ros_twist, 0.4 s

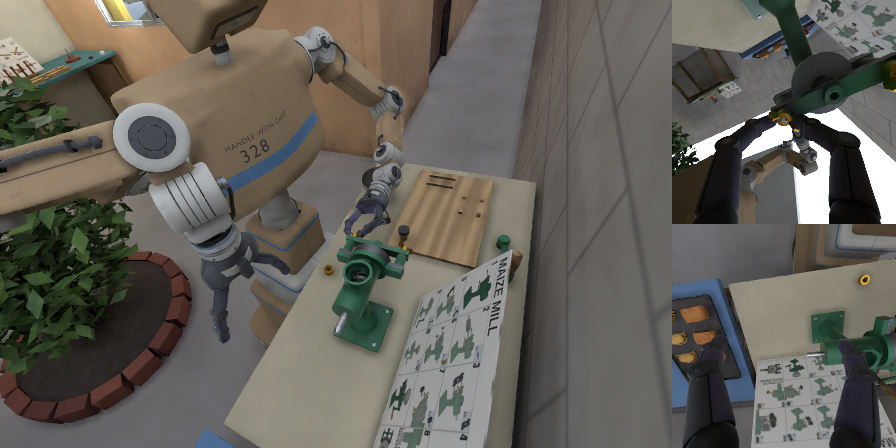R 329 -319 299, 0 0 -100, 0 100 0, 126, tips 0 -74 146, 0 74 147. L 323 -18 165, 17 -98 1, 90 16 40, 17, tips 0 18 145, 0 -16 146. Base. Camera 656 -426 754, -48 50 -72, 81 58 -14

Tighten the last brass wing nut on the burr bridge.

right_twist: {linear: {x: 0.000, y: 0.000, z: 0.000}, angular: {x: 0.00, y: 0.00, z: 0.00}}
right_gripper: {position: 0.126}
right_thumb: {thumb_x: 0.000, thumb_y: 0.000, thumb_z: 0.000}
right_index: {index_x: 0.000, index_y: 0.000, index_z: 0.000}
left_twist: {linear: {x: 0.001, y: -0.001, z: 0.000}, angular: {x: 0.33, y: -1.79, z: 0.03}}
left_gripper: {position: 0.019}
left_thumb: {thumb_x: 0.000, thumb_y: 0.002, thumb_z: 0.001}
left_index: {index_x: 0.000, index_y: -0.005, index_z: 0.001}
cmd_vel: {linear: {x: 0.000, y: 0.000}, angular: {z: 0.000}}
